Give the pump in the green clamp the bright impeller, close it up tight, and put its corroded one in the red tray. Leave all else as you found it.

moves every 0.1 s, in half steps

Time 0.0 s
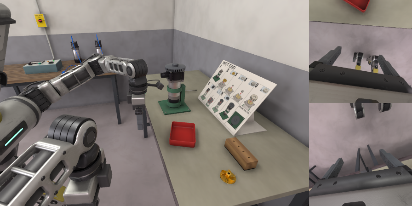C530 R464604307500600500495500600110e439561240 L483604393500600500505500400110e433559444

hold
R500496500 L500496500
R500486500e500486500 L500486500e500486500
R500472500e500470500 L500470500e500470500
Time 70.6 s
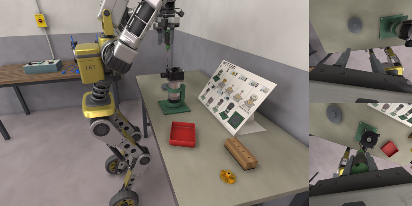C530 R518545494500600500563500422033e505487423 L509555549500600500486500401058e449514587

R500498500499612498500e473482506
R501500497499612498500e491496501
R501500497500614500500e499500498
R501498497500614500500e499500498
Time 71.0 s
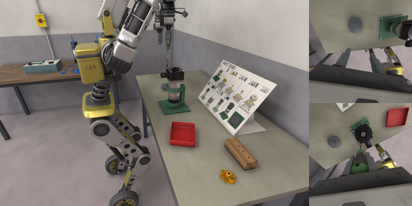C530 R518545494500600500483500402033e502485424 L509555549500600500486500401058e449514587

R499498498500614500500e499500498
R499500498500606500500e503502498
R499500498500566500500
Re504502500
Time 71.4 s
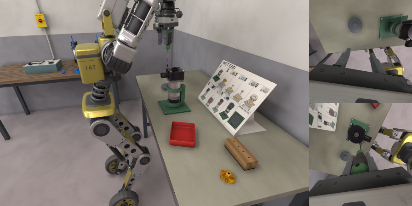C530 R518545493500600500429500430033e502485423 L509555549500600500486500401058e449514587

hold
R501500502500500500500
hold
R500502500
R500512500
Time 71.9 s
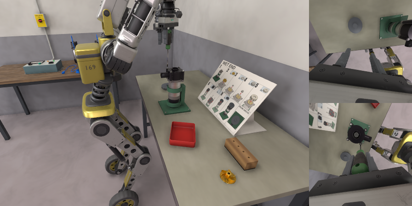C530 R518545494500600500429500430033e502485424 L508555549500600500486500401058e449514587

R502522499500492500500
R503518501500452500500
R501510502500410500500
R501510502500390500500
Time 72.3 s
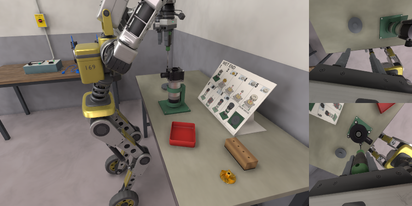C530 R518547494500600500457500410033e507488423 L508555549500600500486500401058e449514587

R501510502498386501500
R501510502499384503500
R501508502501384502500e533530500
R501508502501384502500
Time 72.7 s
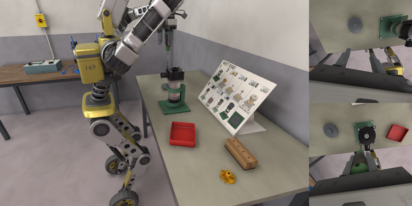C530 R518547494500600500540500408033e515495422 L508555549500600500486500401058e449514587

R498510501500384500500
R498508501500386500500
R500508500500386500500
R500508500499384503500e524530504
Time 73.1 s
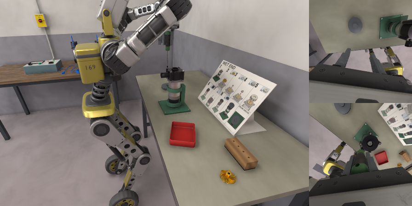C530 R517547494500600500596500471033e521502423 L508555549500600500486500401058e449514587

R500508500500384500500e520528506
R500508500500384500500e522532505
R500508500500384500500e520532506
R502508499500386500500e520532506
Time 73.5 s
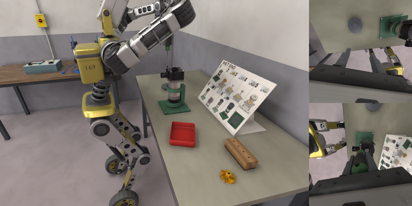C530 R517547494500600500584500554033e525507424 L508555549500600500486500401058e449514587

R502508499500386500500e518530505
R502508499500384500500e507514500
R502508499500384500500e502504496
R502508499500384500500e502502496
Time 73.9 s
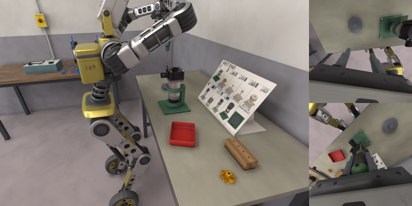C530 R517547494500600500514500599033e527511425 L508555549500600500486500401058e449514587

R502508499500384500500e501500497
R502508499500386500500e502504499
R502506499500394500500e502504499
R503496501500432500500e493490497
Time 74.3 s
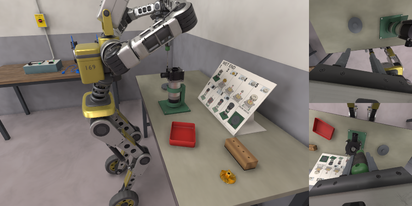C530 R517547493500600500436500577033e527511425 L508555549500600500486500401058e449514587

R503486501500482500500
R500484500500544500500
R498492501499590498500e482470495
R499498503499610498500e478466492
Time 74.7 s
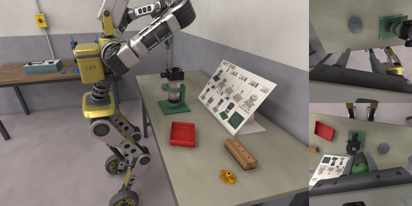C530 R517545494500600499456501590033e524506424 L509555549500600500486500401058e449514587

R498498504502612499500
R498500501502612499500
R500500500500614500500e475468495
R501498502500614500500
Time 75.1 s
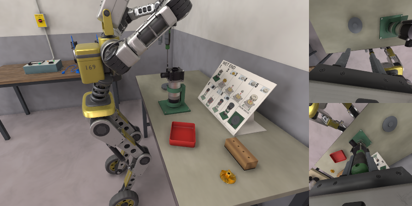C530 R517545494500600500539500592033e519499423 L509555549500600500486500401058e449514587

R501498502500614500500
R501500502500614500500
R501500502501612497500
R501500502499612498500
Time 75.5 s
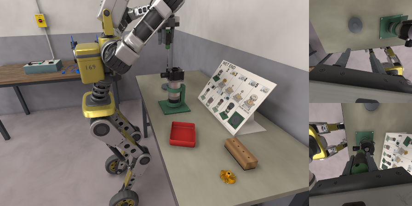C530 R517545494500600500595500530033e514494423 L509555549500600500486500401058e449514587

R502500499500614500500
R502498499500614500500e462470503
R502498499499614498500
R503498501499614498500
